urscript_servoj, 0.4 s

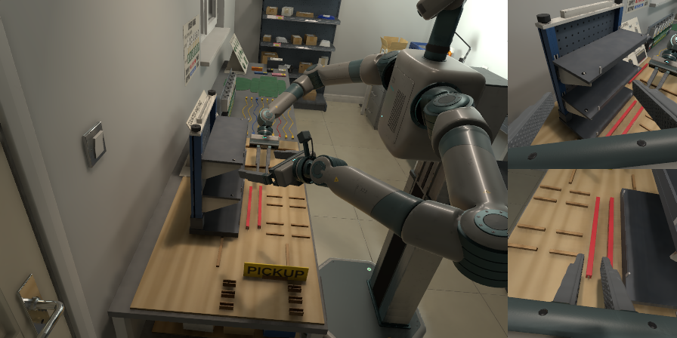R joints 58 54 -91 97 -58 39 -79, 530 -159 91, -1 77 -64, 100 2 0, 27. L joints 62 80 -77 135 52 -18 -146, 542 218 356, 61 -69 -39, -70 -70 13, 128. Torso joints 778. Base. Camera 550 1064 861, 1 -85 -53, -100 -6 7
servoj([1.0208, 0.9364, -1.5965, 1.6955, -1.0196, 0.6806, -1.3708]) # right
rq_move(200) # right
servoj([1.0770, 1.3876, -1.3465, 2.3628, 0.9095, -0.3085, -2.5519]) # left
rq_move(0) # left
set_torso([0.778])
set_base([0.000, 0.000, 0.0000])

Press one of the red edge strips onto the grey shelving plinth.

servoj([0.9423, 0.8493, -1.6030, 1.5877, -1.0062, 0.6363, -1.4526]) # right
rq_move(204) # right
servoj([1.0758, 1.3876, -1.3464, 2.3628, 0.9081, -0.3077, -2.5509]) # left
set_base([0.000, 0.000, 0.0002])
